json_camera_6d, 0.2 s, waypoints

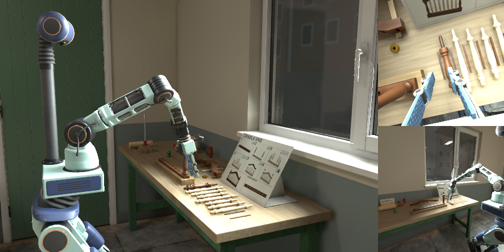R 26 242 1809, 26 93 25, 38 14 -91, 37. Base. Camera 592, 0 -99 -15
{"arm": {"position": [0.026, 0.242, 1.809], "rotation": [0.887, -0.333, 0.320, 0.383, 0.141, -0.913], "gripper": 0.037}, "base": [0.000, 0.000, 0.000]}

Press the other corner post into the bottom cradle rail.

{"arm": {"position": [0.041, 0.250, 1.804], "rotation": [0.915, -0.197, 0.353, 0.382, 0.138, -0.914], "gripper": 0.037}, "base": [0.000, 0.000, 0.000]}
